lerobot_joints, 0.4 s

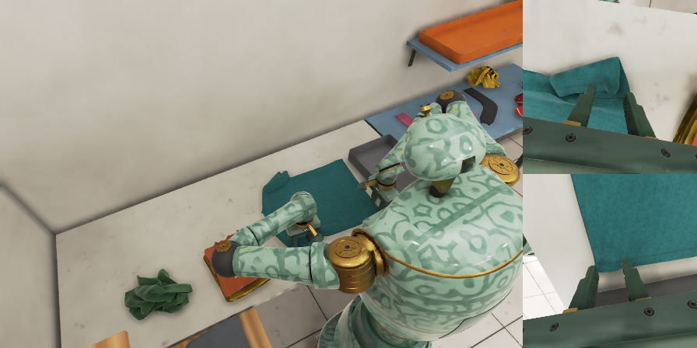R joints 103 35 -124 134 -132 77 -3, 313 -145 851, 0 -1 -100, 100 -10 0, 34. L joints 77 52 -94 133 98 -102 103, 334 187 857, 0 0 -100, 21 98 0, 40. Torso joints 305. Base. Camera -152 554 1914, 59 -29 -75, -50 -86 -6
{"right_j1.pos": 103.3, "right_j2.pos": 34.9, "right_j3.pos": -124.4, "right_j4.pos": 134.4, "right_j5.pos": -132.2, "right_j6.pos": 77.2, "right_j7.pos": -3.4, "right_grip.pos": 31, "left_j1.pos": 77.3, "left_j2.pos": 51.6, "left_j3.pos": -93.6, "left_j4.pos": 133.4, "left_j5.pos": 98.1, "left_j6.pos": -101.9, "left_j7.pos": 103.1, "left_grip.pos": 36, "t1.pos": 304.9, "forward.pos": 0.0, "left.pos": 0.0, "turn_left.pos": 0.0}

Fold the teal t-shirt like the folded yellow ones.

{"right_j1.pos": 101.6, "right_j2.pos": 34.2, "right_j3.pos": -125.1, "right_j4.pos": 133.8, "right_j5.pos": -134.3, "right_j6.pos": 76.7, "right_j7.pos": -2.2, "right_grip.pos": 31, "left_j1.pos": 76.2, "left_j2.pos": 51.8, "left_j3.pos": -94.3, "left_j4.pos": 132.6, "left_j5.pos": 95.8, "left_j6.pos": -100.3, "left_j7.pos": 113.7, "left_grip.pos": 36, "t1.pos": 304.9, "forward.pos": 0.1, "left.pos": -0.1, "turn_left.pos": 0.0}
